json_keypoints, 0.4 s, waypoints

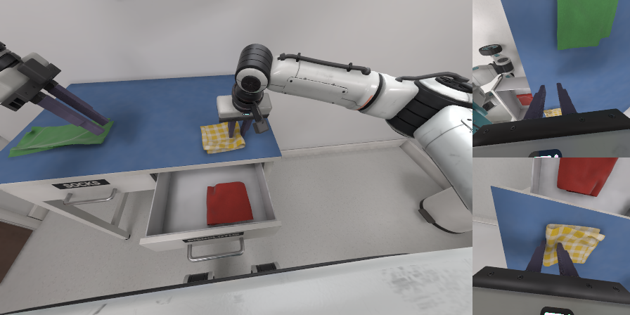R 540 -59 778, 37 7 -92, -8 100 5, 30. L 526 318 860, 3 -42 -91, 100 8 0, 30. Base. Head -7 52. Camera 145 -9 1146, 62 -7 -78, -12 -99 0
{"right": {"points": [495.4, -67.7, 888.9, 542.2, -83.3, 776.8, 538.0, -34.1, 779.1]}, "left": {"points": [522.3, 368.4, 968.6, 550.7, 319.6, 859.9, 501.1, 315.7, 860.0]}, "base": [0.0, 0.0, 0.000], "head": [-0.121, 0.900]}

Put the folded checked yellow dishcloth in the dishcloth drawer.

{"right": {"points": [494.8, -58.6, 887.2, 540.8, -70.5, 775.2, 537.4, -29.9, 776.9]}, "left": {"points": [522.6, 368.0, 967.9, 551.0, 319.1, 859.1, 501.4, 315.2, 859.3]}, "base": [-0.2, 0.0, 0.000], "head": [-0.119, 0.901]}
